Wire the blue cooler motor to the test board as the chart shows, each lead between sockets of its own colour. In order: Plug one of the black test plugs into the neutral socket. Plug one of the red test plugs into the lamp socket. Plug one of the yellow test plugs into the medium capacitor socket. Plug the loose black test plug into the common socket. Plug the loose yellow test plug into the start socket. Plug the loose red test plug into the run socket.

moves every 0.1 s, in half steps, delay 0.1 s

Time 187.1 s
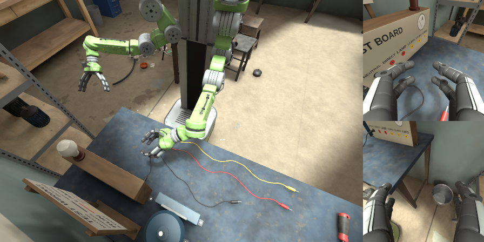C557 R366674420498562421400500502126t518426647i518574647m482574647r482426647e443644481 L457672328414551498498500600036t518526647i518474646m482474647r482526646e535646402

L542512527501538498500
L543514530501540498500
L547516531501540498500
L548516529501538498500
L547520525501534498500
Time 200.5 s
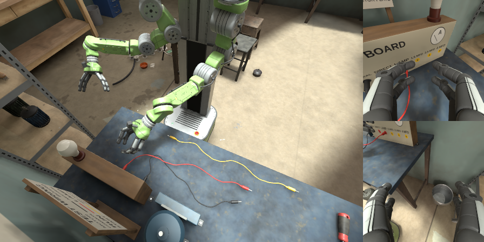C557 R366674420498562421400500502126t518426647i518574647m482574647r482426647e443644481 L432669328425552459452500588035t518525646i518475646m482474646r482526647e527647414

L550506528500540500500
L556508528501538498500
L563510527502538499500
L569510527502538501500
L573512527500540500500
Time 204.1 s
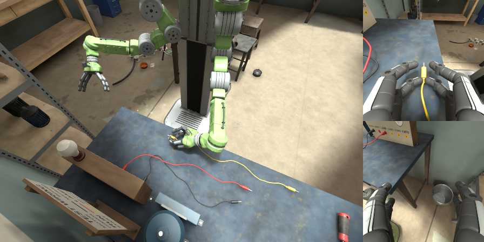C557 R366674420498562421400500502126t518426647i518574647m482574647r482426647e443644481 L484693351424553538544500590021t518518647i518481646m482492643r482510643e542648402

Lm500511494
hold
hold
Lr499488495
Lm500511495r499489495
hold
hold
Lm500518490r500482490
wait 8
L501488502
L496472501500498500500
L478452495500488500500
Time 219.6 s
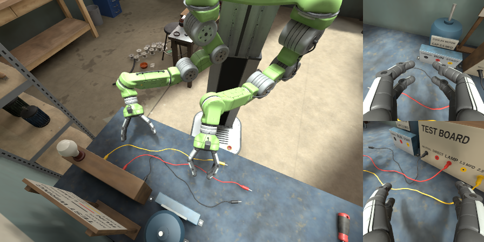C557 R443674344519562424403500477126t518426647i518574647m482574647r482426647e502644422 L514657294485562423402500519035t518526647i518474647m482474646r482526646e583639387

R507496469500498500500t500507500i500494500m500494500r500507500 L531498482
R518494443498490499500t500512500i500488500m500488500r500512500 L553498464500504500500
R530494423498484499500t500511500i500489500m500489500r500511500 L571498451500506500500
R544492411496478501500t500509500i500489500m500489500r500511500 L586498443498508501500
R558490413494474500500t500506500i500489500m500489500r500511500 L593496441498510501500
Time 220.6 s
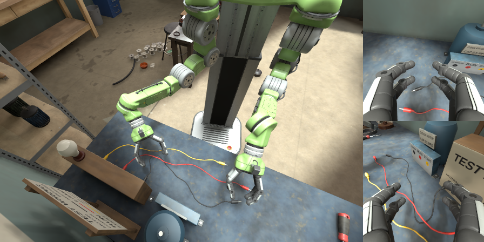C557 R469672312543558431415500448083t518447647i518546647m482546647r482454647e498644409 L551657271473560425406499533035t518526647i518474647m482474646r482526646e602642384

R599504457495474496500t500509500i500489500m500489500r500511500 L605518465498514499500
R598510454497474497500t500509500i500488500m500488500r500512500 L603526471498514499500
R598514454497476497500t500509500i500488500m500488500r500512500 L604530475498512499500
R594516451497476497500t500510500i500494500m500494500r500506500 L606532482498512501500
R592518451497476497500t500512500i500494500m500494500r500505500 L607530487498512501500
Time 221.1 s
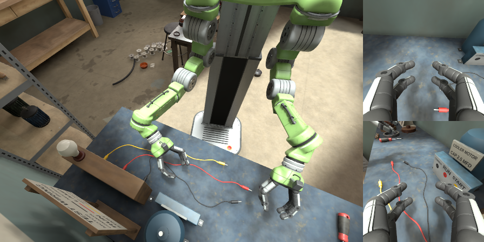C557 R498675298561554442431500428050t518462647i518529647m482529647r482472647e500645401 L581664263463559428411499546035t518526647i518474647m482474646r482526646e611645383

R592518451497476497500t500512500 L607532493498512499500
R594520451497476497500t500509498i500483496m500483496r500516496 L606532497498512499500
R594520451497478497500t500502500i500499500m500499500r500501500 L599524499498510499500
R594518451497478497500t500501500i500502500m500502500r500499500 L586520499
R590516452497480497500 L560512502500502500500
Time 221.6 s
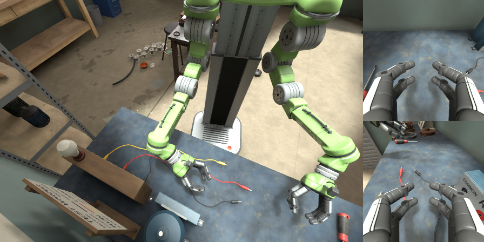C557 R524680285573551455448500415033t518473647i518522646m482522646r482478646e502644387 L607671261456557431416500554035t518526647i518474647m482474646r482526646e619647380

R583514454497484497500 L533504502
R564510461499490498500 L512500502
R545506468
R525502478498500499500
R511502491
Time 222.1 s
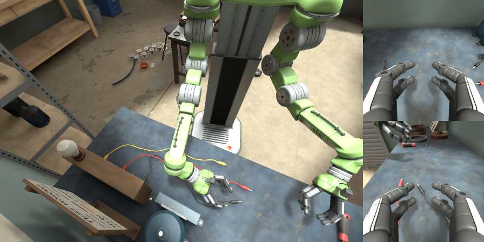C557 R539683276578550462456501410035t518474647i518525647m482525647r482475647e506641375 L612672261456558431416500554035t518526647i518474647m482474646r482526646e621647379

R502500499
hold
L499498502
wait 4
L497498503
hold
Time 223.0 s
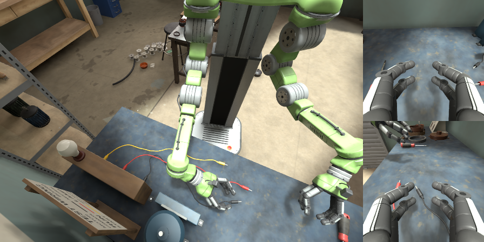C557 R540683275578549461455500411035t518474647i518525647m482525647r482475647e506641375 L612672261456558431416500554035t518526647i518474647m482474646r482526646e621647379

hold
hold
R498504499t500505500i500495500m500495500r500505500
R497512495500498500500
R498524493t500505500i500495500m500495500r500505500
R497532495t500504498i500494498m500494498r500506498
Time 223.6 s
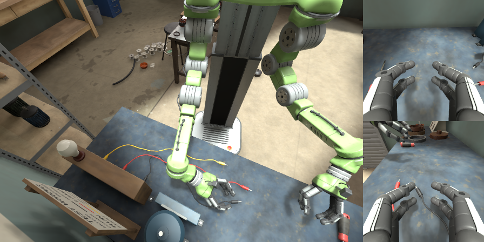C557 R540686274578549462456500410026t518479647i518521647m482521647r482479647e505641373 L611672261456558431416500554035t518526647i518474647m482474646r482526646e621647379

R497534497t500515494i500479492m500479492r500520492
R498530499t500504499i500495499m500495499r500505499 L499498502
R499520502t500509497i500487495m500487495r500513495
R500510506t500492503i500511504m500511504r500489504e499500496 Le502516494
R498502514t500494503
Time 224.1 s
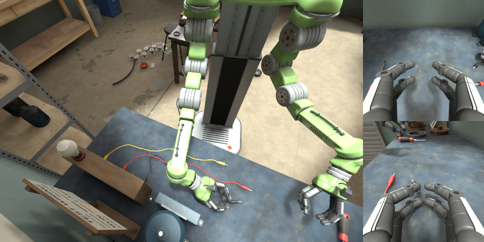C557 R540693273578549462456500410003t518489643i518508642m482508643r482492643e505642371 L611672261456558431416500554035t518526647i518474647m482474646r482526646e621648379

R495500524i500511504m500513505r500488504
R497502539m500510503r500491503
R501502551t500499500m500507502r500494502
R507504552r500498501
R509504547m500499500
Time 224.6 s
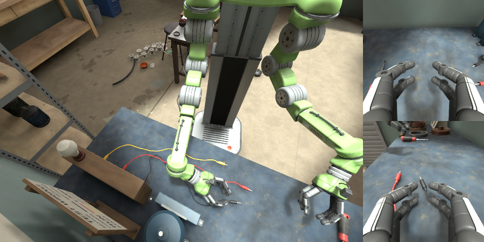C557 R539692281578549461456499410021t518481647i518519646m482525648r482479647e506646381 L611672261456558431416500554035t518526647i518474647m482474646r482526646e621649379

R508504534m500496499
R506506521m500495499r500501500
Rm500493499
Rm500493499
Rm500492499
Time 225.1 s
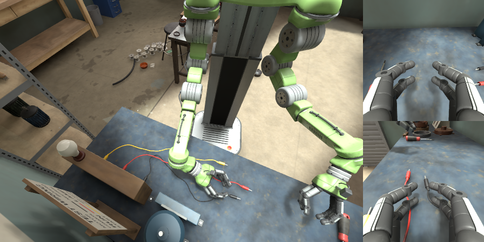C557 R540692286578549461456499410022t518481646i518519646m482524648r482481647e507648385 L611672261456558431416500554035t518526647i518474647m482474646r482526646e621649378

Rm500492498
hold
Rm500494498
R501504504m500499499r500499500
Rm500502500
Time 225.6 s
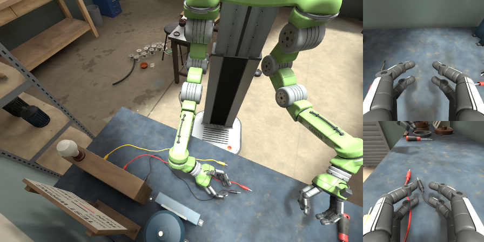C557 R541692286578549461456500410022t518481646i518519646m482516646r482482646e507648385 L611672261456558431416500554035t518526647i518474647m482474646r482526646e621649379

Rm500503501
hold
Rr500498501
Rm500502501
hold
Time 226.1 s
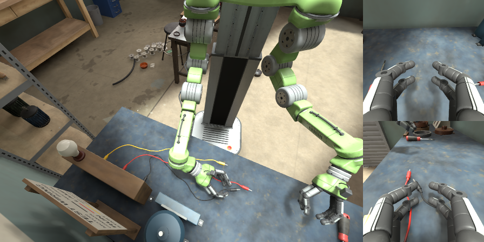C557 R541692286578549461456500410022t518481646i518519646m482518646r482482646e507648385 L611672261456558431416500554035t518526647i518474647m482474646r482526646e621649379

Rr500497501
Rm500502501
hold
Rm500503501
hold
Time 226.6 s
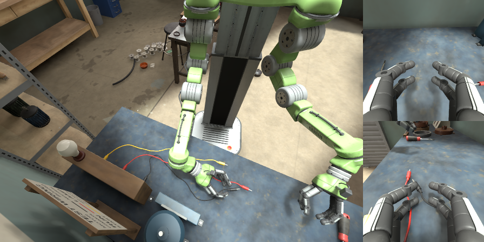C557 R541692286578549461456500410022t518481646i518519646m482518646r482482646e507648385 L611672261456558431416500554035t518526647i518474647m482474646r482526646e621649379

hold
Rr500496501
Rm500504501
hold
hold
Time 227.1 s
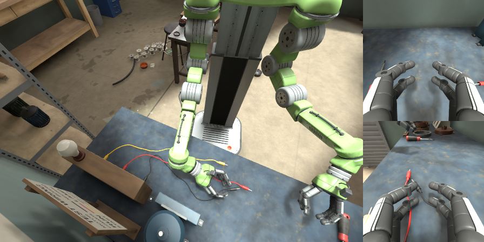C557 R541692286578549461456500410022t518481646i518519646m482518646r482482646e507648385 L611672261456558431416500554035t518526647i518474647m482474646r482526646e621649379

hold
hold
hold
hold
Rr500496502
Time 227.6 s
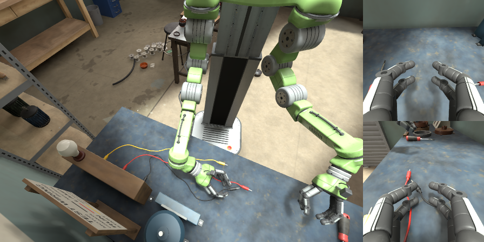C557 R541692286578549461456500410022t518481646i518519646m482519647r482481646e507648385 L611672261456558431416500554035t518526647i518474647m482474646r482526646e621649379

hold
hold
hold
Rr500495501
hold
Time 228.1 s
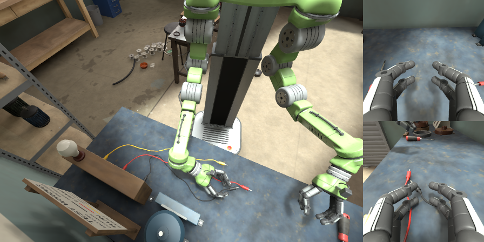C557 R540692286578549461456500410022t518481646i518519646m482520647r482481647e507648385 L611672261456558431416500554035t518526647i518474647m482474646r482526646e621649379

hold
Rm500501500
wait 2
R501504504
hold
Rm500500501
Rm500500501
Rm500499500r500496501
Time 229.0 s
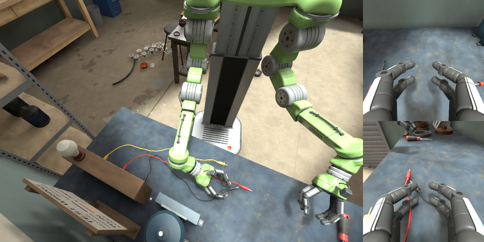C557 R540692286578549461456500410022t518481646i518519646m482520647r482480647e507648385 L611672261456558431416500554035t518526647i518474647m482474646r482526646e621649379

hold
hold
hold
hold
R501496504t500496500i500504500m500504499r500493500
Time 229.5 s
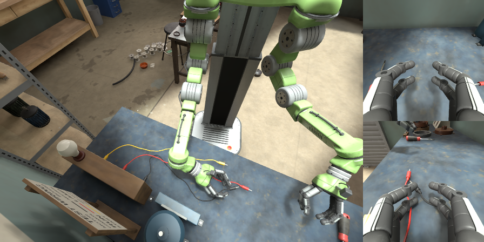C557 R540692286578549461456500410022t518481646i518519646m482520647r482480647e507648385 L611672261456558431416500554035t518526647i518474647m482474646r482526646e621649379

R503484503502498501500t500494500i500507500m500507499r500490500
R506470500502490501500t500494500
R511462499500480500500m500503500r500498499
R516468496500472500500r500502499
R518478495502470501500r500503500
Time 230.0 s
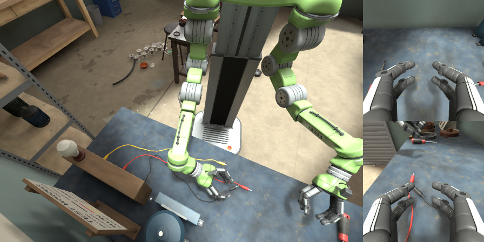C557 R543686286582550472468500405035t518474647i518525646m482526646r482472646e506643379 L611672261456558431416500554035t518526647i518474647m482474646r482526646e621649379

R518484495502474501500e496476444 Le501498498
R518490497502480501500
R513494500499488502500r500501500
R508494500
hold
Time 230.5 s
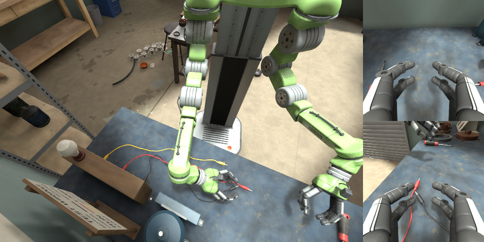C557 R547684285585551485483501402035t518474646i518526646m482526646r482474647e506638370 L611672261456558431416500554035t518526647i518474647m482474646r482526646e621649379

hold
hold
R504504501500494500500t500503500i500498500m500498500r500503500
R506508502500488500500t500505500i500495500m500496500r500505500
R508518502500480500500m500496500r500505500
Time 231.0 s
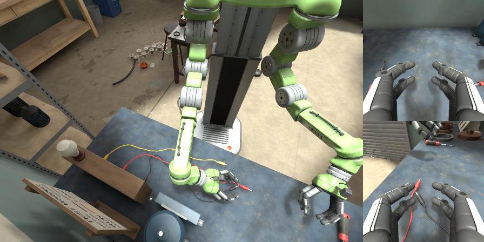C557 R548685285586551489487501401031t518477646i518524646m482524646r482476647e506637367 L611672261456558431416500554035t518526647i518474647m482474646r482526646e621649379

R506526502498474499500t500504500i500496500m500496500r500505500
R503530503498482499500t500503499i500496499m500496499r500505499
R503530505t500514495i500480493m500480493r500520492
R502524507t500502499i500497499m500498499r500503499
R499510504499500502500t500510497i500486495m500486495r500514495
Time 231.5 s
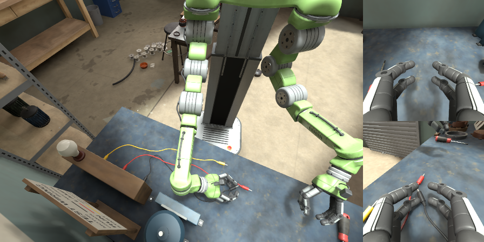C557 R549693286587550499499500400006t518488644i518510643m482512643r482489643e506635359 L611672261456558431416500554035t518526647i518474647m482474646r482526646e621649379

Rt500493503i500509504m500508504r500491504e501522498
Rm500508503r500491503e502522501
Rm500510504r500488504e499520502
Rm500509503r500489503e502516501
Rm500508503e500514500
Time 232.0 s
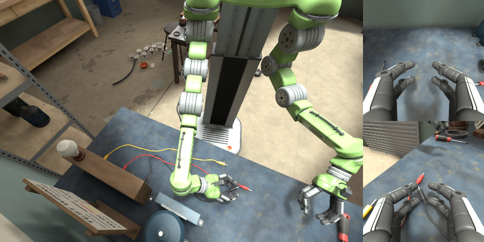C557 R549692285586550499499500400021t518481646i518518647m482518646r482482646e506635358 L611672261456558431416500554035t518526647i518474647m482474646r482526646e621649379

Rr500492502e500514500
Rm500491500r500509500e501510498
Rm500481493r500519493e501510498
Re501510498
Rm500490495r500511495e501510498
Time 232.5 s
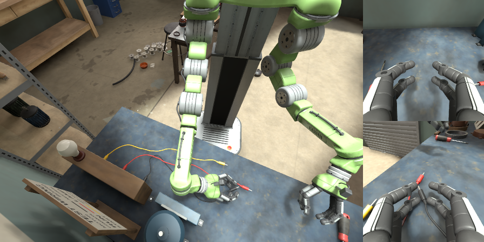C557 R549693285586550499499500400021t518481647i518519647m482511645r482489645e506635358 L611672261456558431416500554035t518526647i518474647m482474646r482526646e621649379

Rm497495498r499506498e502510499
Rm497496499r499505498
Rm496496499r499505499e501510498
Rm496497499r499504499e501510498
Rm496497499e501510498
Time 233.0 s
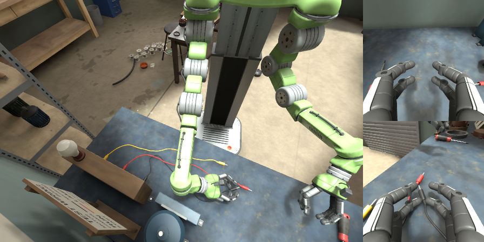C557 R549693285586550499499500400021t518481647i518519647m482511645r482488645e506636358 L611672261456558431416500554035t518526647i518474647m482474646r482526646e621649379

Rm496498500r500503499e501510498
Rm495499500r500502499e501510498
Rm495499500r500501500e501510498
Rm495500500r500501500e501510498
Rm500489497r500511497e501510498
Rm500482491r500519491e501510498
Re501510498
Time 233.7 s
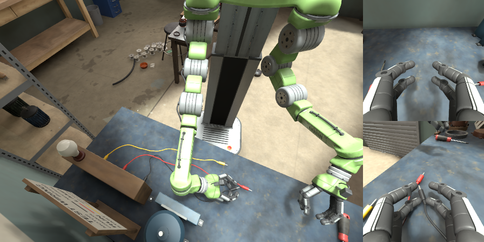C557 R549693285586551499499500400021t518481647i518519647m482511645r482488645e506636358 L611672261456558431416500554035t518526647i518474647m482474646r482526646e621649379

Re501510498
Rr500517491e501510498
Re501510498
Re501510498
Re501510498
Re501510498
Re501510498
Re501510498
Re501510498
Re501510498
R501502504
R502498501500504500500e501514504 Le501498498
R501492496501508498500e502518513
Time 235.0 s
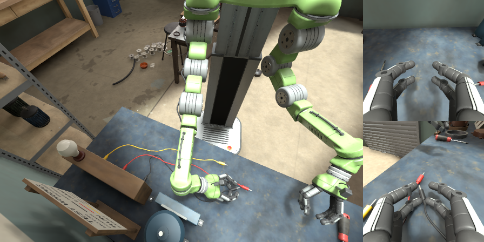C557 R549693285586551499499500400021t518481647i518519647m482510645r482489645e506637359 L611672261456558431416500554035t518526647i518474647m482474646r482526646e621648379

R505488491501518498500e506530527
R510488488500526500500 Le501504496
R516490488500530500500
R519490485499534498500
R522492482499534498500
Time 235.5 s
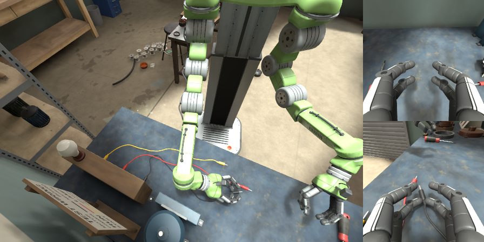C557 R552690281584550479476500403022t518481647i518519647m482510645r482489645e509646370 L611672261456558431416500554035t518526647i518474647m482474646r482526646e621649379

R524496482501534498500
R527498481500536500500
R527500479498536499500
R529502480498534499500
R531504480499532498500
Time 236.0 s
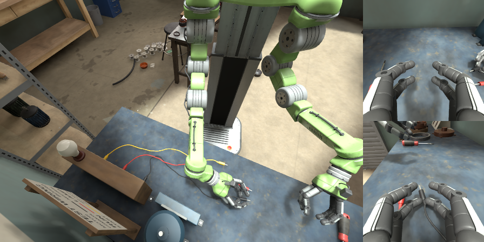C557 R559690274574550454447501415022t518481647i518519647m482510645r482489645e515653380 L611672261456558431416500554035t518526647i518474647m482474646r482526646e621649379

R534510479498522499500
R532514478498512499500
R523512486
R510508495
R504504501
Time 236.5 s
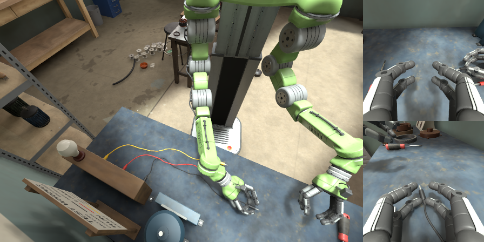C557 R565693269569549446438501422022t518481647i518519647m482510644r482489644e519654380 L611672261456558431416500554035t518526647i518474647m482474646r482526646e621649379

hold
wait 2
Rm500491496r500509496
Rm500500501r500501500
Rt500499500i500501500m500501500r500499500
hold
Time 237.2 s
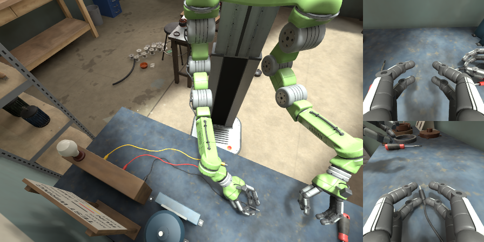C557 R566693269568549446438500422022t518481647i518519647m482511645r482488645e519654380 L611672261456558431416500554035t518526647i518474647m482474646r482526646e621649379

Rt500501500
Rt500501500
R499504504
hold
R499498502500500500500
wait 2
Rr500501500
Rt500499500i500501500m500500501
Rt500497500i500503500m500503500r500498500
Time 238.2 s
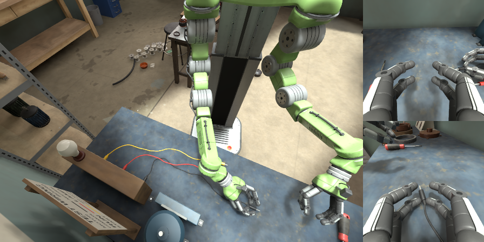C557 R566693269568549446438500422022t518481647i518520647m482512645r482487645e519654380 L611672261456558431416500554035t518526647i518474647m482474646r482526646e621649379

Rm500503500
Rm500503500r500497500
Rr500499500
Rr500499500
hold
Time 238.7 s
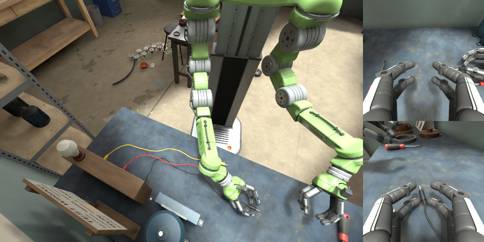C557 R566693269568549446438500422028t518478647i518522647m482514645r482485645e519654380 L611672261456558431416500554035t518526647i518474647m482474646r482526646e621649379

hold
hold
R498500501500488500500
R498500501501472502500
R496502501501464502500
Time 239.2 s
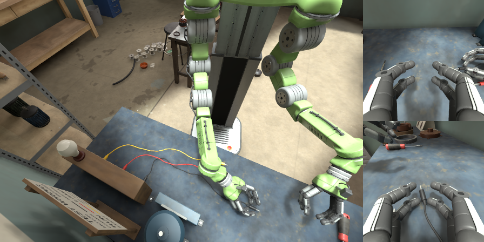C557 R566693269573549452445500416028t518478647i518522647m482515645r482485645e518652376 L611672261456558431416500554035t518526647i518474647m482474646r482526646e621649379

R496502501501464502500
R497504503502476501500
R497506503
hold
R498508506r500501500
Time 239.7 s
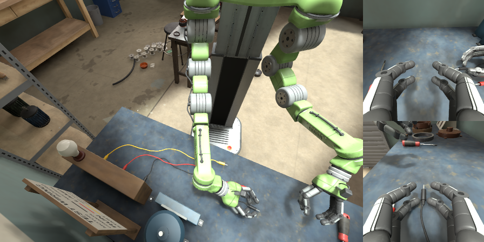C557 R566693269580550466461500408028t518478647i518522647m482514644r482485645e516645366 L611672261456558431416500554035t518526647i518474647m482474646r482526646e621649379

hold
hold
Rm500484495r500516495
Rm500481491r500519491
Rm500483492r500516493
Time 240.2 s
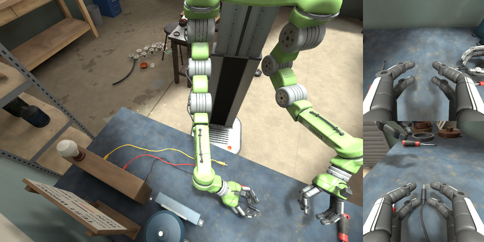C557 R565693269580550466461500408028t518478647i518522647m482511644r482492643e516645366 L611672261456558431416500554035t518526647i518474647m482474646r482526646e621649379

Rr500511494
hold
Rm499488494
Rm499488494
Rm499488494
Rm499488495
Rm499488495
Rm499489495
Rm499489495
Rm500487496r500512495
Rm500482490r500518490
hold
Rr500518489
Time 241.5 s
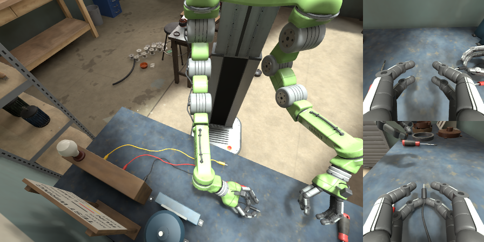C557 R565693269580550466461500408028t518478647i518522647m482510643r482492642e516645366 L611672261456558431416500554035t518526647i518474647m482474646r482526646e621649379

hold
hold
hold
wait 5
R498492506
R497476503502502501500
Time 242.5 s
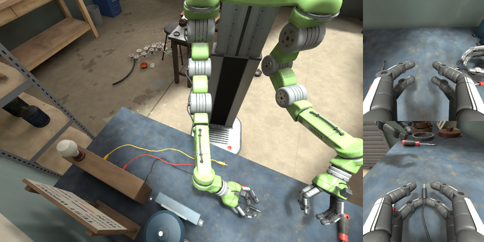C557 R565693269580550466461500408028t518478647i518522647m482511643r482492642e516645367 L611672261456558431416500554035t518526647i518474647m482474646r482526646e621649379

R494454494500514500500
R487444488500526500500
R480452483500534500500
R475464480498538499500
R472474483498538499500
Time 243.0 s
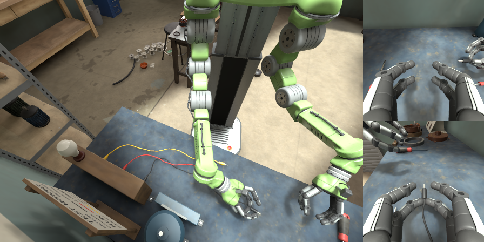C557 R561682265570550449441500420028t518478647i518522647m482511643r482492642e517648374 L611672261456558431416500554035t518526647i518474647m482474646r482526646e621649379

R469478484500538500500
R468480488500538500500
R466484494498538499500
R463486499498540499500
R460486502500540500500
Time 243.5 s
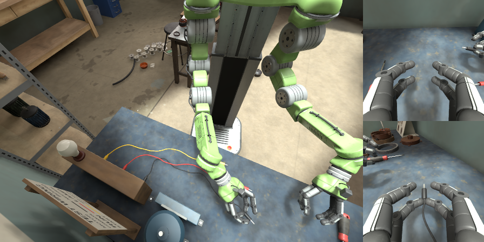C557 R552677261548550428417501445028t518478647i518522647m482511643r482492642e518651384 L611672261456558431416500554035t518526647i518474647m482474646r482526646e621649379

R460486507500540500500
R459490511499538502500
R456492514499538502500
R455492518500540500500
R454496521500540500500
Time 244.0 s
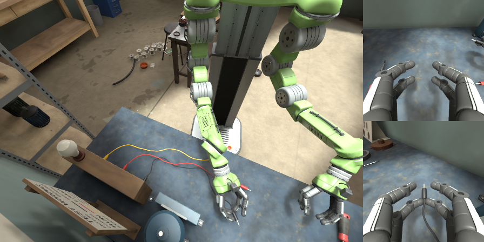C557 R540675263520551416403501477028t518478647i518522647m482511643r482492642e520652393 L611672261456558431416500554035t518526647i518474647m482474646r482526646e621649379

R453496523498538499500
R452498527500538500500
R451498529499540502500
R451500531499540502500
R452502533500540500500
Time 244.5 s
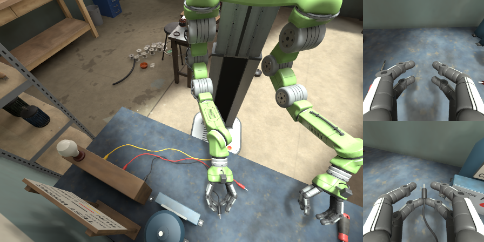C557 R528674269493550414400500508028t518478647i518522647m482511643r482492642e521654400 L611672261456558431416500554035t518526647i518474647m482474646r482526646e621649378

R452504535500540500500
R453506536500538500500
R456510535500534500500
R462514528502528501500
R471520512502516501500
